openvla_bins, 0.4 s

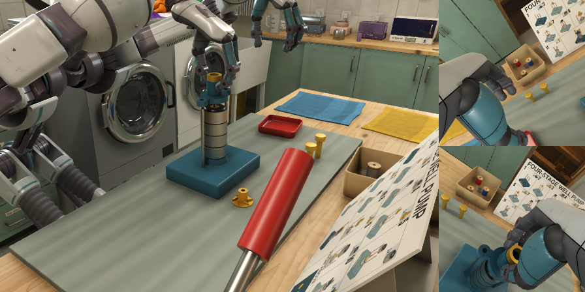R -11 -149 803, -1 90 44, 82 26 -51, 27, tips 22 34 153, 34 81 155, 8 83 155. L 143 -275 948, -2 90 44, -82 -26 51, 69, tips 21 -14 153, 33 -103 155, 9 -103 154. Camera 1374, 1 -90 -44

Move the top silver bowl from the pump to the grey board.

128 120 124 128 128 128 24 128 131 126 127 125 127 128 126 127 128 128 128 128 128 128 148 128 128 128 128 128 128 128 128 128
